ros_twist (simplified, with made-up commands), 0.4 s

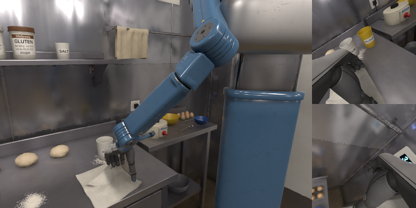R 781 108 1455, 0 0 -100, 100 0 0, 136, tips 21 -15 175, 30 148 177, 6 149 178, -18 150 173, -40 147 146. L -170 568 925, 12 -9 -99, -76 -65 -3, 120, tips 21 3 178, 30 -137 179, 6 -139 178, -17 -139 173, -40 -139 150. Camera -953 330 1446, 96 13 -24, 13 -99 1

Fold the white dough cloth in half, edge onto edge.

right_twist: {linear: {x: 0.001, y: -0.004, z: 0.000}, angular: {x: 0.00, y: 0.00, z: 0.00}}
right_gripper: {position: 0.136}
right_thumb: {thumb_x: 0.000, thumb_y: 0.000, thumb_z: 0.000}
right_index: {index_x: 0.000, index_y: 0.000, index_z: 0.000}
right_middle: {middle_x: 0.000, middle_y: 0.000, middle_z: 0.000}
right_ring: {ring_x: 0.000, ring_y: 0.000, ring_z: 0.000}
right_little: {little_x: 0.000, little_y: 0.000, little_z: 0.000}
left_twist: {linear: {x: 0.002, y: -0.002, z: -0.057}, angular: {x: 0.00, y: 0.00, z: 0.00}}
left_gripper: {position: 0.117}
left_thumb: {thumb_x: 0.000, thumb_y: 0.022, thumb_z: -0.005}
left_index: {index_x: 0.000, index_y: -0.011, index_z: -0.001}
left_middle: {middle_x: -0.002, middle_y: -0.001, middle_z: -0.002}
left_ring: {ring_x: -0.002, ring_y: -0.001, ring_z: 0.000}
left_little: {little_x: 0.002, little_y: 0.001, little_z: 0.001}
